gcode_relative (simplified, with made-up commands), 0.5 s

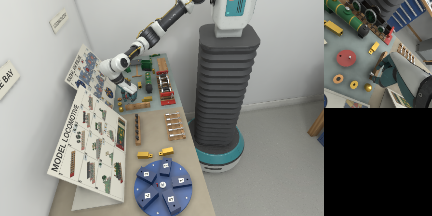R 349 -547 910, 10 -24 -97, -22 94 -25, 12, tips 15 28 125, 15 66 125, 6 43 74, -10 40 66, -21 39 59. Base. Camera 1099 -215 1553, -72 -14 -67, -13 99 -8

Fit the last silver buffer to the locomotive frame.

G91 G1 X0.6 Y-8.3 Z-30.3 A-0.2 B-0.4 C0.0 S11.5
